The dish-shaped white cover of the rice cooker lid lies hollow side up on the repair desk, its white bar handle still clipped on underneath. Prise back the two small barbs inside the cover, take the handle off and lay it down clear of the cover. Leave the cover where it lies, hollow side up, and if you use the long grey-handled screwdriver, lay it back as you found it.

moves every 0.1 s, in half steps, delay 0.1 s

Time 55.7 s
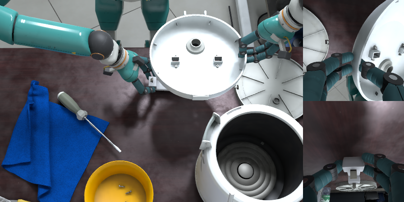C564 R508744390557582500500500600029t500476645i512522646m488522646e402681403 L568705388458591499409458498001t500510645i512492646m488491646e623663456

R424496519e426488536
R398494526e406484554
R385494531e401486568 L498504501501500502500
R383496532t500515495m500489497e399490581 L492532498504500503500
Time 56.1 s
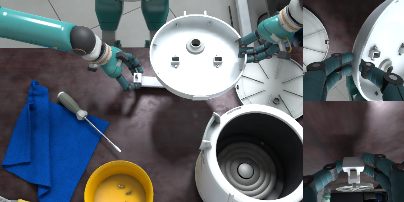C564 R490743394557582499500500600029t500476645i512522646m488522646e383679414 L568705388458591499409458498001t500510645i512492646m488491646e623663456

R381496533t500517494i500486496m500487496e405484593 L484562495506500503500
R382496531t500519492i500485495m500486495 L479578495507500505500
R387498531t500520492i500484495m500485495 L479582495507498505500
R401506527 L479582495507498505500
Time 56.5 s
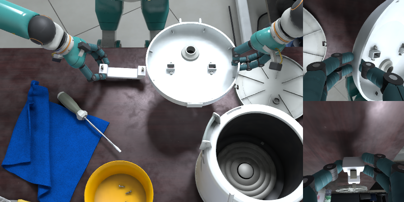C564 R465742401558582499500500600028t500477645i512522646m488522646e364676436 L565719387456590503410456495001t500510645i512492646m488492646e622665452

R423518522t500518494i500486496m500487496 L482582496505500504500
R449526515t500516494i500487496m500488496 L486578496505500504500
R472528507t500513496i500489497m500490497 L492570498
R485524502 L496554497
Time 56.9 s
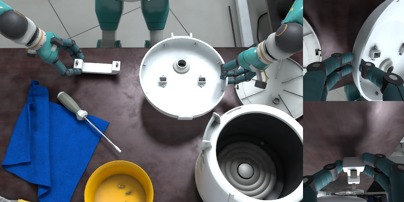C564 R450746406558582500500500600028t500477645i512522646m488522646e359675447 L561736386454589507411455493001t500510645i512492646m488492646e621668447

R492518502t500510497i500491498m500492498 L500540500
R496510502t500504499i500497499m500497499 L500526500
Rt500499500i500501500m500501500 L500518500500500500500t500492496i500507497m500507497
Rt500498500i500502500m500502500 L500510500t500497499i500502499m500502499
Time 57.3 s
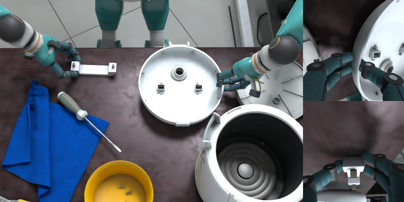C564 R449749406558582500500500600029t500476645i512522646m488522646e358675447 L561744386454589507411455493001t500510645i512492646m488492646e621669446

Rt500498500i500503500m500503500 Lt500501500i500499500m500499500
Rt500497500i500505500m500504500 Lt500502500i500498500m500498500
Rt500491500i500512500m500508500 Lt500503500i500497500m500497500
R500500500t500493500i500513500m500508500 Lt500504500i500496500m500496500
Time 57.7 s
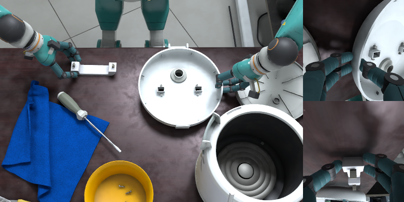C564 R449750406558582500500500600035t500473645i512524646m488525646e358675447 L561745386455589507411455493005t500513646i512491647m488490647e620669445

Ri500512500 Lt500512499i500487500m500488500
Ri500508500 Lt500509500
hold
Rt500499500
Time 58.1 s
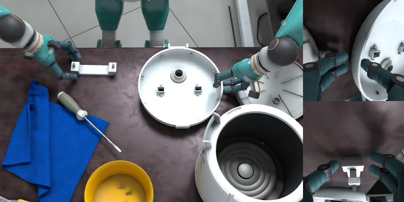C564 R449750406557582500500500600052t500466645i512537646m488533646e358675447 L561745386454589507411455493026t500523645i512479647m488480646e621669445

Ri500500501 Li500499500
Ri500499501
R497498499t500494500i500504500m500506500
R488482500t500489500i500511500m500511500
R475462500i500509500
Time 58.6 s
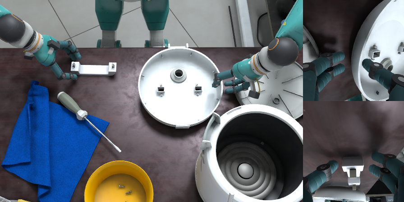C564 R448749406557582500500500600058t500463645i512540647m488536646e358675449 L561745386454589507411455493029t500523646i512477647m488478646e621669445

R463436500i500503500
R456416499 L501496502t500504500i500496500m500496500
R458408498i500498500 L506484503t500512500i500488500m500488500
R463412500 L514468508
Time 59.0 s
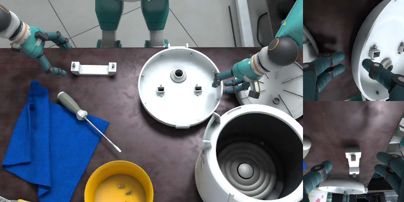C564 R440734406557582500500500600073t500455645i512545647m488544646e356669460 L561745386454589507411455493033t500525646i512476647m488476647e621669446

R478446501 L521450521
R493482499 L524434530
L522430540
L519436542
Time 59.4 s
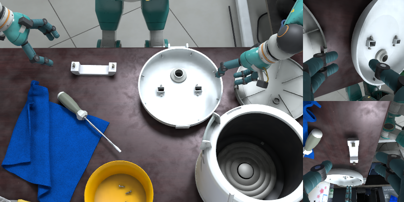C564 R436724406557582500500500600073t500455645i512545647m488544646e356667464 L565735390454589506411455493052t500535646i512466647m488466647e623668453

L511462528
L503488510
hold
hold
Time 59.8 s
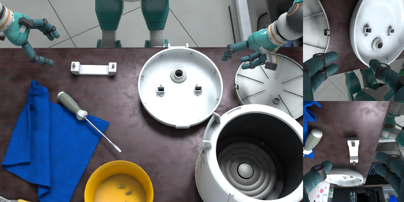C564 R436724406558582500500500600072t500455645i512545647m488544646e356667463 L568726396454589506411455493052t500535646i512466647m488466647e625667461

hold
hold
L500500500
hold
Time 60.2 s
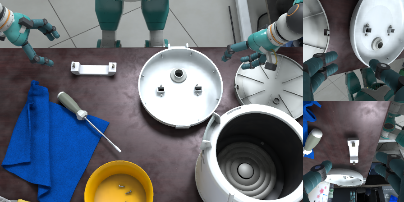C564 R436725406558582500500500600072t500455645i512545647m488544646e356667463 L568726396454589507411455493052t500535646i512466647m488466647e625667460

hold
hold
hold
hold
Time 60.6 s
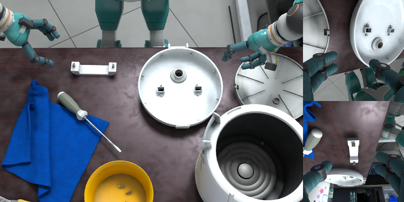C564 R436725406558582500500500600072t500455645i512545647m488544646e356667463 L568726396454589507411455493052t500535646i512466647m488466647e625667460

done
